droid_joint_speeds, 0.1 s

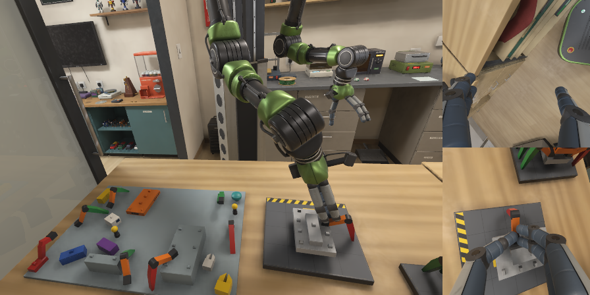R joints 8 20 63 30 -94 24, 621 -215 931, 45 12 -88, 69 -67 26, 0, tips 0 -6 142, 12 8 145, -12 8 146. L joints 0 -25 116 0 -107 0, 327 222 949, 42 0 -91, -91 0 -42, 126, tips 0 75 145, 12 -74 147, -12 -74 147. Torso joints 823. Base. Camera 842 -559 1312, -80 35 -48, 44 89 -8

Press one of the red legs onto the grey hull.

[0.00, 0.00, 0.00, 0.00, 0.00, 0.00, 1.00, 0.000, 0.000, 0.000, 0.000, 0.000, 0.000, 0.000, 0.000, 0.000, 0.00, 0.00, 0.00, 0.00, 0.00, 0.00, 0.00, 0.000, 0.000, 0.000, 0.000, 0.000, 0.000, 0.000, 0.000, 0.000, 0.000, 0.000, 0.000, 0.00]
